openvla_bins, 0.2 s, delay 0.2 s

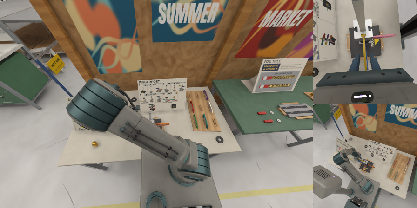R -127 118 743, 41 52 75, 8 80 -60, 30. Base. Camera 833, 0 -61 -80

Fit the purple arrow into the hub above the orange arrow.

126 123 122 128 128 128 69 128 128 128
